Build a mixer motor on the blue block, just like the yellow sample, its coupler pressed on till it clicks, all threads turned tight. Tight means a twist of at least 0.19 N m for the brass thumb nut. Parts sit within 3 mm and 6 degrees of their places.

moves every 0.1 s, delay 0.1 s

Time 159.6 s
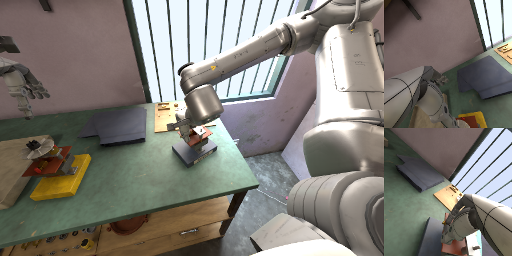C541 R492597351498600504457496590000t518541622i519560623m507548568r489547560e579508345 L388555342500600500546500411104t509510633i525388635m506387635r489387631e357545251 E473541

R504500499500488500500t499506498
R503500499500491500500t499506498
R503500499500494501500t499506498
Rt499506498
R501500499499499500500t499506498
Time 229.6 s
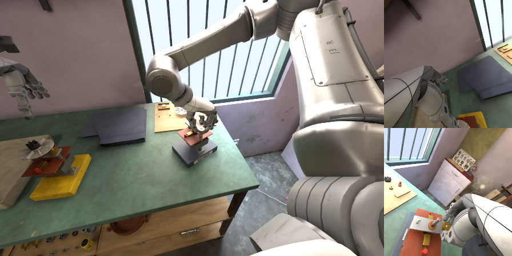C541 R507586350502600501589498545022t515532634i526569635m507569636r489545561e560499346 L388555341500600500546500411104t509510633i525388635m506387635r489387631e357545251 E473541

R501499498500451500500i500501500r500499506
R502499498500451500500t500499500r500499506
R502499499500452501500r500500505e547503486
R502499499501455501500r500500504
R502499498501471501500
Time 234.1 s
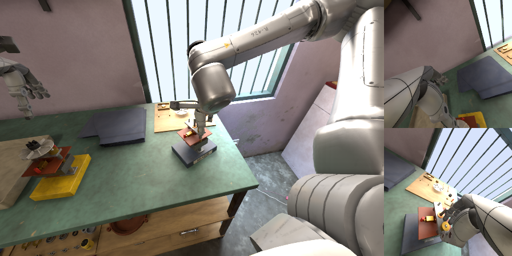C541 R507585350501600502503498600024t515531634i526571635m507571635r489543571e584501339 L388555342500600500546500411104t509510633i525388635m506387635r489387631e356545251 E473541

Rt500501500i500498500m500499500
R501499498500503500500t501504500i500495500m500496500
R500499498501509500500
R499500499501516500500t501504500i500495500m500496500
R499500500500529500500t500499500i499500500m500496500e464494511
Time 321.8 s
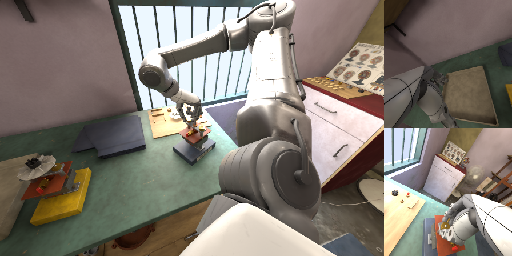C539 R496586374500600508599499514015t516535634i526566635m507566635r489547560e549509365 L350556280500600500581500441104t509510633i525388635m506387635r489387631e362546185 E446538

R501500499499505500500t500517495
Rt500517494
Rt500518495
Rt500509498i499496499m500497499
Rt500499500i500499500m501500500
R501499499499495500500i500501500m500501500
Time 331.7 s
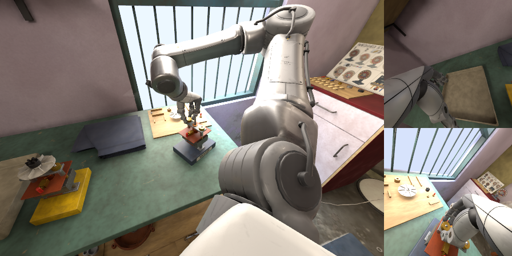C539 R496586374501600501549498587022t516532634i526569636m507570635r489545562e568515361 L350556280500600500581500441104t509510633i525388635m506387635r489387631e362545185 E446538

R502499498500452501500r500499506
R502499499500452501500t500499500r500499506e557545473
R502499499501464501500t500499500r500499505
R501499499501483502500
Rr500500502
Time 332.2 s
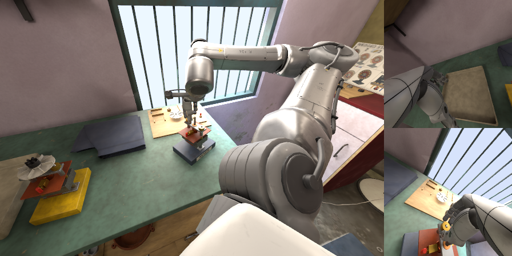C539 R496585374500600502476498597023t515531634i526570636m507570635r489543570e590532350 L349555280500600500581500441104t509510633i525388635m506387635r489387631e361545185 E446538

hold
hold
hold
R501499499500500500500
R501499499
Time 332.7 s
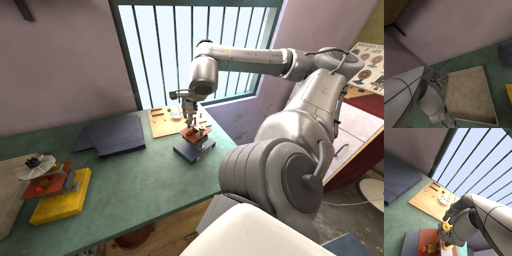C539 R496585374499600502475498597023t515531634i526570636m507570635r489543571e591532350 L349556280500600500581500441104t509510633i525388635m506387635r489387631e362545185 E446538

hold
R501499498
hold
hold
R501500499500501500500t500503500i500496500m500497500
R500500499500503500500t501505500i500493500m500495500
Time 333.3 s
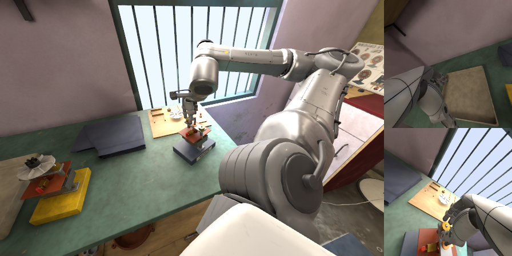C539 R496585374499600502475498597023t515531634i526570636m507570635r489543571e591532350 L349556280500600500581500441104t509510633i525388635m506387635r489387631e362545185 E446538

R500499499500508500500t501505500m500495500
R500499498500515500500t500501499i499497499m500499499
R500499498500529500500t501508497i499495498m500497498r500500499
R499499498500541499500t501514495i498492497m499495497r500500497
R499499499500547499500t502518495i498490497m499493497e438457525
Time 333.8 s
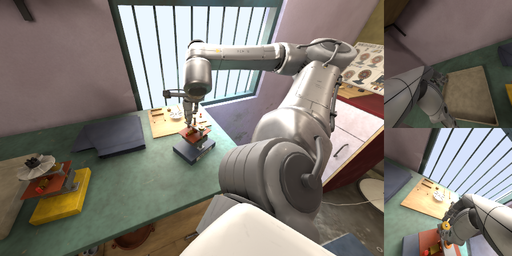C539 R496586374499600502499498600017t516534634i526567636m507566635r489543571e583526354 L349556280500600500581500441104t509510633i525388635m506387635r489387631e361545185 E446538

R499498499500549499500t501517495r500500497
R500498499500549499500t501517495r500500497
R500499499500548499500t501517495r500500497e452482511
R500498500500548499500t501517495r500500497
R500498500500549499500t501517495r500501497
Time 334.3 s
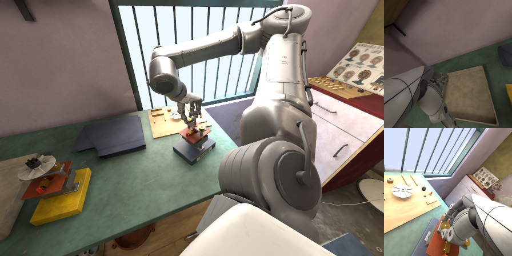C539 R496586374501600501576498565014t516535634i526566636m506565634r489544566e557510364 L350556280500600500581500441104t509510633i525388635m506387635r489387631e362545185 E446538

R500499500499549500500t501517495r500501497
R501499500500545500500t501517495e485501505
R501498500500529500500t501516494m500495498r500501498
Rt501517495
Rt501517494r500501499
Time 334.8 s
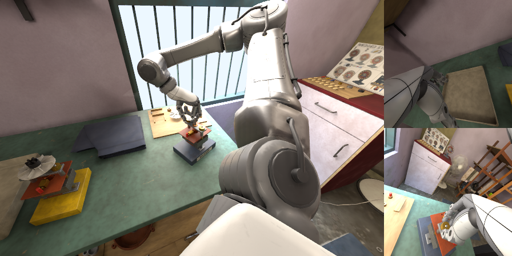C539 R496586374502600500600498491015t516535634i526566636m506565634r489545561e547510366 L350556279500600500581500441104t509510633i525388635m506387635r489387631e362545184 E446538

Rt501517495r500501499
Rt500517495
Rt500509497i499495498m500498499
Rt500500499i500499500m500499500r500499501
R501498499500495500500t500499500i500501500m500501500
R501498499500488500500
R500498499500477501500t500501500i500501500m500502500
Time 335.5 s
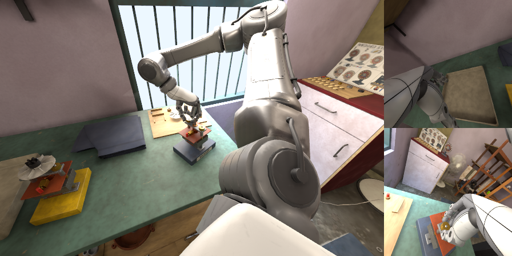C539 R496586374503600500600498496018t515532634i526567636m506566635r489545561e548510366 L350556279500600500581500441104t509510633i525388635m506387635r489387631e362545185 E446538

R500499498500464501500t500500499i500502500
R501499498500455500500t500498500i500503500m500503500
R501498498500452500500t500497500e519499493
R501498498501452500500t500498500m500501500
R501499498501452500500t500500501i500502500r500499503
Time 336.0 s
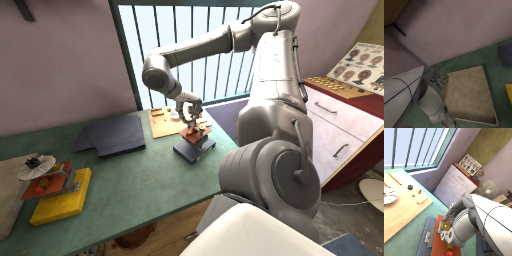C539 R496586374501600501577498563023t515530634i526570636m506569635r489545561e558510363 L350556280500600500581500441104t509510633i525388635m506387635r489387631e362545185 E446538

R501499498500452500500t500501500m500501500r500499506
R501499499500452500500i500500499r500499506
R502499499500452501500m501501501r500499506
R502499499500452501500e558545473
R502499499501463501500r500500503
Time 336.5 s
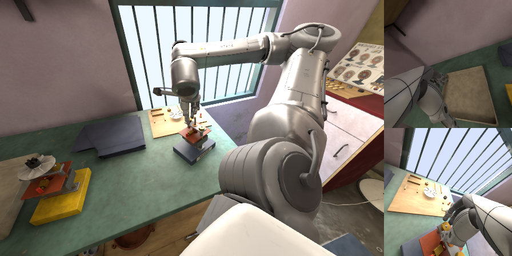C539 R496586374501600501500499600023t515531634i526570635m507570635r489543569e585527354 L349556280500600500581500441104t509510633i525388635m506387635r489387631e362546185 E446538

R501499499501481502500
hold
hold
hold
R501499498
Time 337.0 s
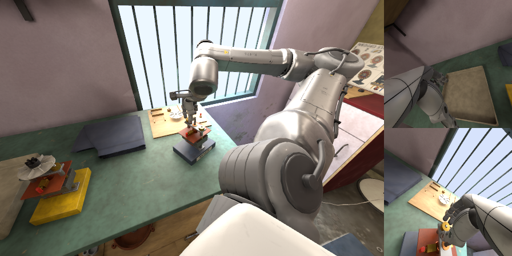C539 R496586374499600502474498597023t515531634i526570635m507570636r489544571e591532350 L349556280500600500581500441104t509510633i525388635m506387635r489387631e362545185 E446538

Rt500501500m500497499
R501499498500501500500t501504500i500496500m500494499
R500500499500503500500m500495500
R500500499500508500500t501504500m500496500
R500499498500516500500t500502499i499500500m500499499
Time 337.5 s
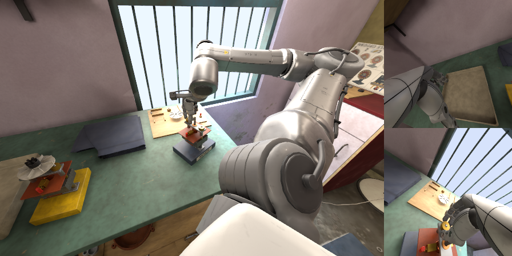C539 R496586374499600502478498597018t516533634i526567635m507566636r489544571e589531351 L349556280500600500581500441104t509510633i525388635m506387635r489387631e362545185 E446538

R499499498500529500500t501509497i499498499m499497498r500500498
R499499498500541499500t501515495i498494498m499493497r500500497
R499499499500547499500t501516495i499492498m499492497r500500497e439457524
R499499499500549499500t501515496m500493497r500500497
R499498500500549499500t501515496r500500497
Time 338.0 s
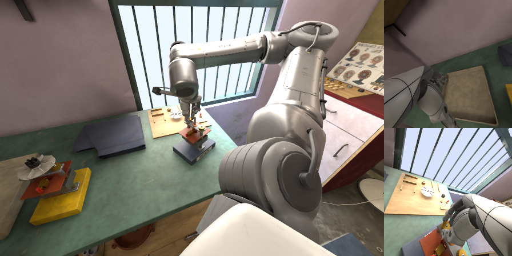C539 R496586374500600502533499594015t516535633i525567635m506565635r489544568e571517359 L349556280500600500581500441104t509510633i525388635m506387635r489387631e362545185 E446538

R499499500500548499500t501515495r500500497
R500499500500548499500t501515495r500500497
R500499500500549500500t501515495r500501497e469494507
R500499500500549500500t501516495r500501497
R500498501500545500500t500515495
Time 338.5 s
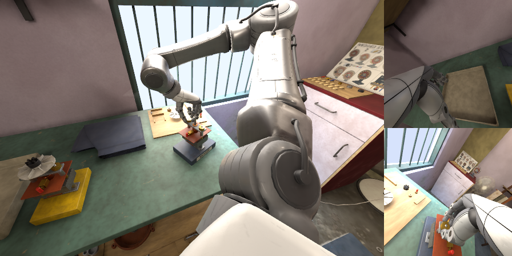C539 R496586374502600501594498534015t516535634i526567635m507565635r489544563e551509365 L350556280500600500581500441104t509510633i525388635m506387635r489387631e362545185 E446538

R500498501499529500500t500515495r500501498
R501499500t500515495
R501499500500502500500t500515495r500502499
Rt500515495
R501499499t500516495
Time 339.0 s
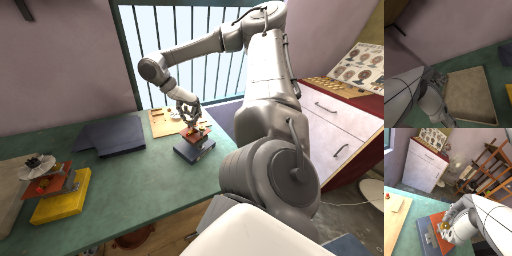C539 R496586374502600500600498491015t516535634i526566635m507565635r489546561e547510366 L350556280500600500581500441104t509510633i525388635m506387635r489387631e362545185 E446538

Rt500515496
Rt500515496
Rt500515495
Rt500513496i499495498m500495498
Rt500506498i499498499m500498499
R501498500500499500500t500499500i500501500m500501500
R501498500500493500500
R501498500500486501500i500501500m500501500
R501498499500473501500t500500499i500501500m500501500
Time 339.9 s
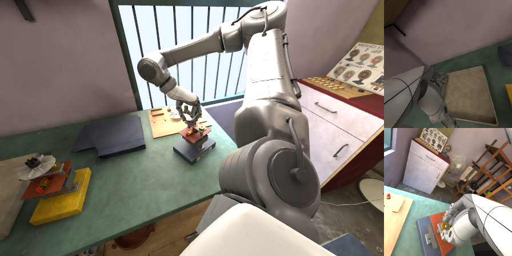C539 R496586374502600500600498495018t516532634i526568635m507566635r489547560e547510366 L350556280500600500581500441104t509510633i525388635m506387635r489387631e362545185 E446538

R500499498500460500500t500499500i500502500m500502500
R500499498501454500500t500499500e514497495
R501499498501452500500
R501498498500452500500
R501499498500452500500m500502500r500498505
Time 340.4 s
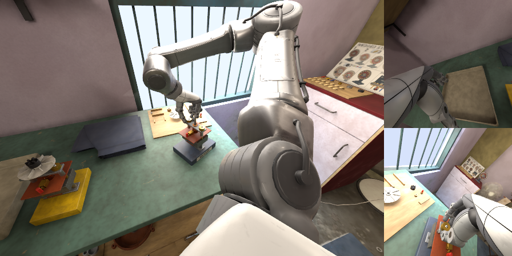C539 R496586374501600501574498567022t515531634i526569635m507568635r489547560e559511363 L350556280500600500581500441104t509510633i525388635m506387635r489387631e362545185 E446538

R501499498501452500500i500501500r500497507
R501499498501451501500r500497507
R502499499500452501500r500499506
R503499499500453501500e554546472
R502499499501468501500
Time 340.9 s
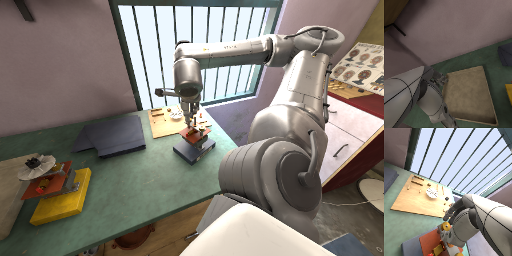C539 R496586374501600502503498600023t515531634i526570635m507570635r489543569e581523356 L349556280500600500581500441104t509510633i525388635m506387635r489387631e362545185 E446538

R500499499501486502500r500500501
hold
hold
hold
hold
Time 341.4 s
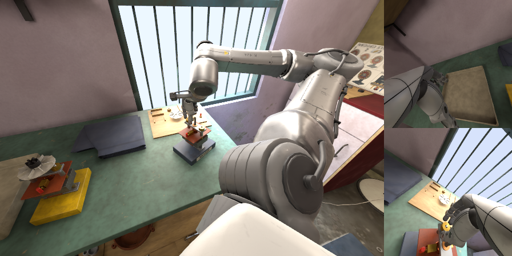C539 R496586374499600503474497597023t515531634i526570635m507570635r489544571e591533350 L349556280500600500581500441104t509510633i525388635m506387635r489387631e362546185 E446538

R501499498500501500500t500502500i500499500m500498500
R500499498500503500500t501504500i500496500m500496500
R500499499500509500500m500496500
R500499499500516500500t501504500i500496500m500496500
R500500498499529500500t500502500i499500500m500499500
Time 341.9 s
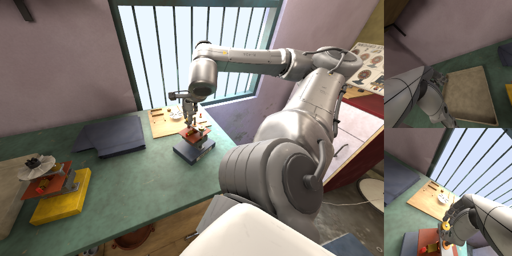C539 R496586374499600502483497599018t516533634i526568635m507567635r489544571e587529352 L349556280500600500581500441104t509510633i525388635m506387635r489387631e362546185 E446538

R499500498499541499500t501509498i499497499m500497499r500500498
R499499499500547499500t501514495i499494498m500494497r500500497
R499499499500549499500t501516495i499492498r500500497
R499499499500549499500t501517494i499491497m500493497r500500497e445473515
R499498500500548499500t501517495r500500497
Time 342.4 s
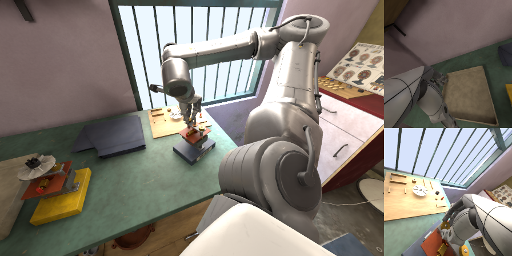C539 R496586374500600501550499587015t516535634i526567635m507565635r489544568e566515361 L349556280500600500581500441104t509510633i525388635m506387635r489387631e362546185 E446538

R499498500500548499500t501516495r500500497
R500498500500549499500t501517495i498492498r500500497
R500498500500549499500t501517495r500501497e476498506
R500498501500545500500t501517495r500501497
R500498501500528500500t501517495
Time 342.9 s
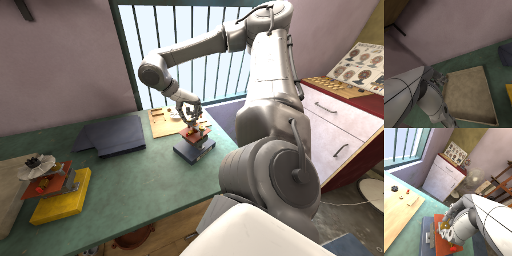C539 R496586374502600501599498516015t516535634i526566635m507565635r489544563e549509366 L350556280500600500581500441104t509510633i525388635m506387635r489387631e362545185 E446538

R501499500499511500500t501517494r500501498
Rt501517494
Rt501517494r499502499
R501499499500500500500t501517494
Rt501516494
Rt501517494
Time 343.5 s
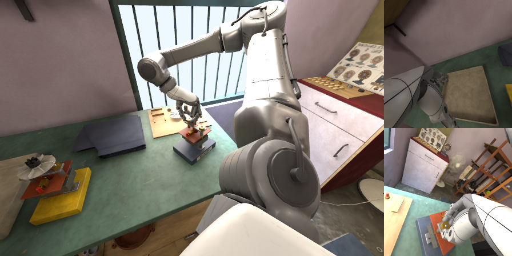C539 R496586374503600500600497491015t516535634i526567635m507565635r488547560e547510366 L350556280500600500581500441104t509510633i525388635m506387635r489387631e362545185 E446538

Rt501517495
Rt501514496i499493498m499495498
Rt500506498i500497499m500498499
R501498500500499501500t500500499i500501500m501500500
R501498500500493501500t500499500m500501500
R501498500500486500500i500501500m500501500
R500498499500473500500t500500499i500501500m500501500
R500498498500460500500t500499500i500503500m500502500
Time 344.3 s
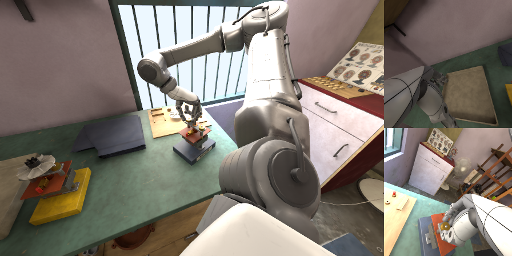C539 R496586374502600500599498513019t516532634i526568635m507567635r488547560e549510366 L350556279500600500581500441104t509510633i525388635m506387635r489387631e362545185 E446538

R501498498501453500500t500499500i500502500e515498494
R502499498501452500500m500501499
R501499498500452500500m500502500r500499502
R501499498500452500500r500498504
R501499498500452501500r501497507
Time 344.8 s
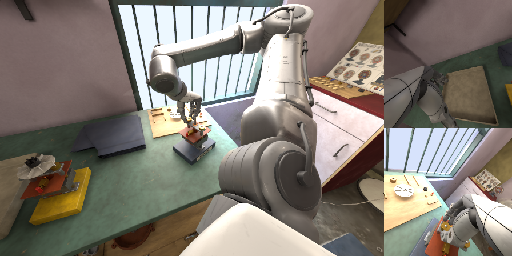C539 R496585374502600501561498580022t515531634i526570635m507569635r489546562e559511363 L350555280500600500581500441104t509510633i525388635m506387635r489387631e362545185 E446538

R501499498500452501500r501498507
R502499499501453501500r500499506
R502499499501454501500e554543473
R502499499501468501500r500500502
R501499499500486502500
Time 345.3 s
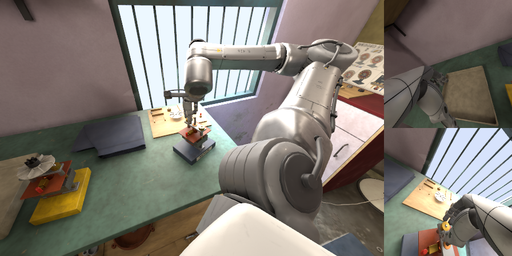C539 R496586374500600503477497597023t515531634i526570635m507570635r489543571e589531351 L349555280500600500581500441104t509510633i525388635m506387635r489387631e361545185 E446538

hold
hold
hold
hold
R501499498500501500500t500502500i500497500m500498500
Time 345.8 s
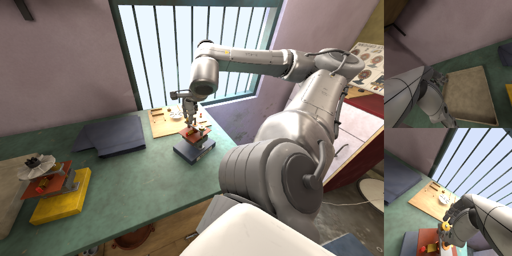C539 R496586374499600502475498597023t515531634i526570635m507570635r489543571e591533350 L349556280500600500581500441104t509510633i525388635m506387635r489387631e362545185 E446538

R500500498500503500500t501504500i500495500m500496500
R499500499500508500500i500495500m500495500
R500499499500516500500t500503500i500500499m500495500
R500499498500529499500t500503499i499497499m500499499
R499499498500541499500t501510497i499494498m500497498r500500498
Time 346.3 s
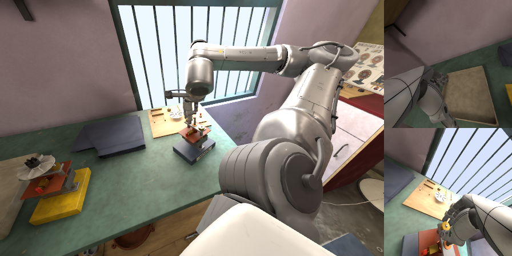C539 R496586374499600502492498600018t516533634i526568635m507566636r489543571e587529352 L349556280500600500581500441104t509510633i525388635m506387635r489387631e361545185 E446538

R498499498500547499500t501515495i498490498m499495497r500500497
R499499499500549499500t501516495m499494497r500500497e440465520
R499499499500549499500t501516495r500500497
R499498499500549499500t501516495i499491497m500495498r500500497
R500499500500549499500t501516496r500500497e461489509
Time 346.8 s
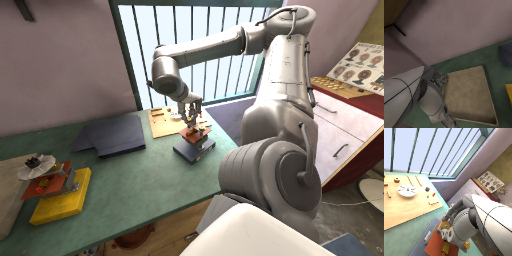C539 R496586374501600501571498571015t516535634i525566636m506565634r489544567e561512363 L349556280500600500581500441104t509510633i525388635m506387635r489387631e362545185 E446538

R500499500500548499500t501515495r500501497
R500498500500548500500t501516495r500501497
R500499501500545500500t501516495r500501497
R501499501500529500500t501516495i498491497
R501499500500511500500t501516495r500501498
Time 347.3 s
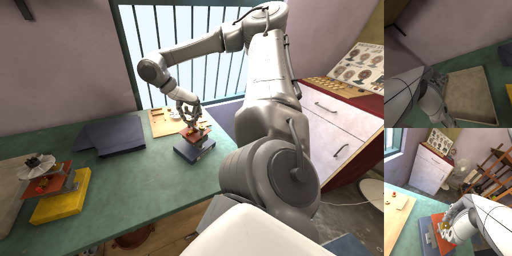C539 R496586374502600500600498495014t516535634i526566635m506565634r489545562e548510366 L350555280500600500581500441104t509510633i525388635m506387635r489387631e362545185 E446538

Rt501516495
Rt501516495r500501499
Rt500512496i499493498m500497499
Rt500504499i500498500m500499500
R501498500500498500500t500499500i500501500m500501500r500499500
R501498500500492500500
R500498500500484500500i500501500m500501500e499496499
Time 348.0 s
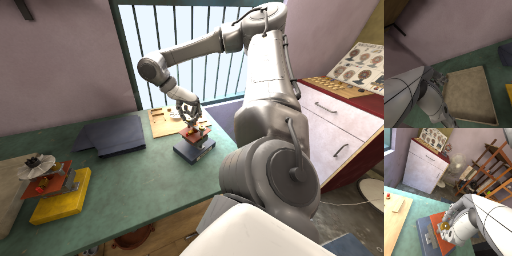C539 R496586374502600500600498496018t516532634i526567636m506566634r489545561e548511366 L350555280500600500581500441104t509510633i525388635m506387635r489387631e362545185 E446538

R500498499500470501500t500500499i500501500m500501500
R501499498500458500500t500499500i500503500m500502500e510495495
R501499497500453500500t500498500i500502500
R501498498500452500500
R501498498500452500500i500501500m500501500r500500503
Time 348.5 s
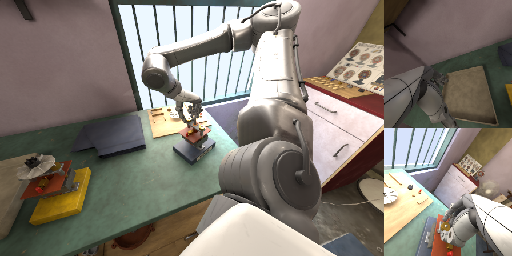C539 R496585374502600501577498563022t515531634i526570636m506568635r489545561e556510364 L350555280500600500581500441104t509510633i525388635m506387635r489387631e362545185 E446538

R501499498501452500500m500501500r500499506
R501499498501452501500m500502500r500499506
R502499499500453501500r500499506
R502499499500452501500m501501501r500499505
R502499499500455501500i499500500e552543473
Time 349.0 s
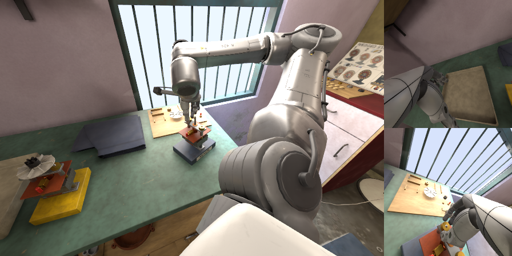C539 R496585374501600502509498600024t515531634i526570636m506570635r489544568e576520358 L349555280500600500581500441104t509510633i525388635m506387635r489387631e362545185 E446538

R502499499501472501500r500500502
hold
hold
R499499499500500501500
hold
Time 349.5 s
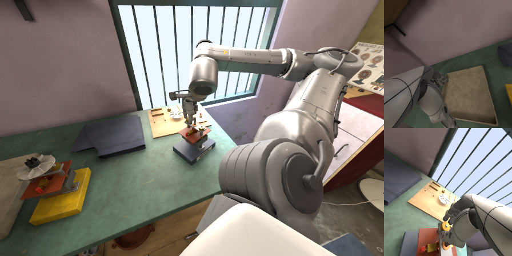C539 R496586374500600503475497597024t515531634i525570636m507570636r489543571e591532350 L349556280500600500581500441104t509510633i525388635m506387635r489387631e362545185 E446538

hold
R501499498500501500500t500501501i500498500m500498500
R500500498500503500500t501504501i500494500m500494500
R500500499500508500500
R500499499500516500500t501506500i500499500m500495500
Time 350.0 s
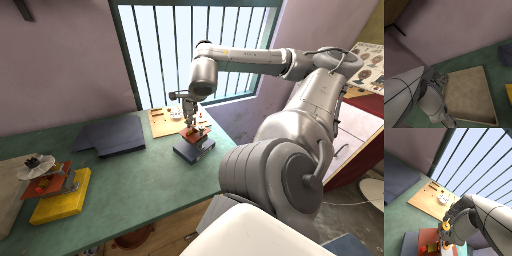C539 R496586374499600502478497597019t516532635i525568636m507567636r489543571e590532350 L349556280500600500581500441104t509510633i525388635m506387635r489387631e362545185 E446538

R500500498499529500500t501505499i500497499m499498499
R499500498499541500500t501512496i499494498m499495497r500500497
R499499499500547499500t502517494i498490497m499492496
R499499499500549498500t502517494r500500497e438465521
R499499499500549499500t502518494i499490497m500492497r500500497
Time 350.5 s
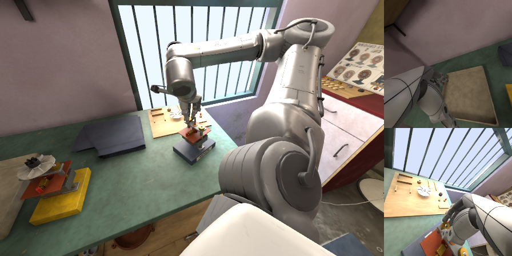C539 R496586374500600501549499587015t516535634i525566636m506565635r489543568e566514361 L349556280500600500581500441104t509510633i525388635m506387635r489387631e362545185 E446538

R500498499500549499500t501518494i499490497r500500497e452480511
R500499500500549499500t501518495r500500497
R500499500500549499500t501518494r500501497
R500499500500548499500t501518494r500501497
R500499500500545500500t501518494r500501497e484501505
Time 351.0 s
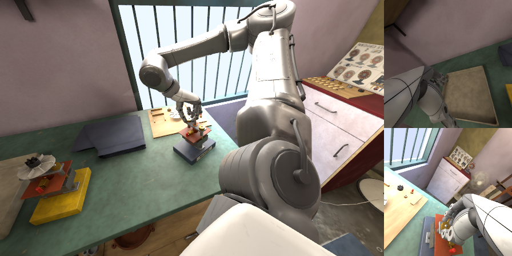C539 R496586374502600501597498525015t516534634i526566636m507565635r489544564e551509365 L350556280500600500581500441104t509510633i525388635m506387635r489387631e362545185 E446538

R500498500500529500500t501518494
Rt501518494r500501498
Rt501518494
Rt501518494r500502499
Rt501514496i498493498m500494498r500501500
Rt500505499i499498499m500498499
R501498500500498501500t500499500i501500500m500501500r500499500
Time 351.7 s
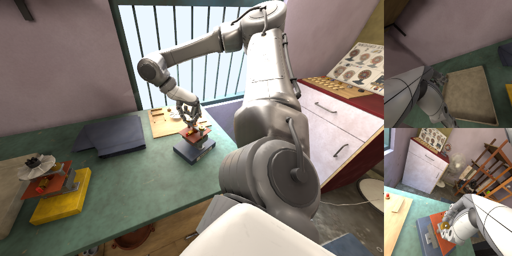C539 R496586374503600500600497491015t516534634i526566636m507565636r489546560e547510366 L350556280500600500581500441104t509510633i525388635m506387635r489387631e362545185 E446538

R501498499500492501500i501500500r500499500
R501498499500484500500i500501500m500501500
R500498499500470500500t500500499
R500498498500458500500t500498500i500503500m500503500
R501498498500453500500t499496500i500504500m500504500e517498494
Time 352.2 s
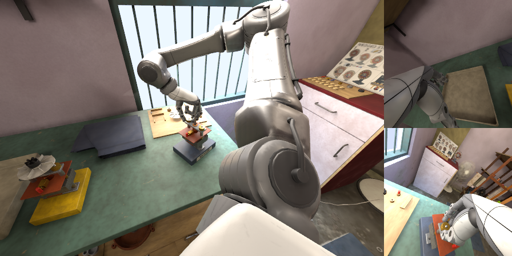C539 R496586374502600500597498524019t516532634i526568636m507567636r489545560e551510365 L350556279500600500581500441104t509510633i525388635m506387635r489387631e362545185 E446538

R501499498500452500500t500497500i500503500m500503499
R501499498501452500500t500499500r500499504
R502499498501452500500t500501500r500498506
R502499498500453501500r500498508
R502499498500453501500t500501500r500499506
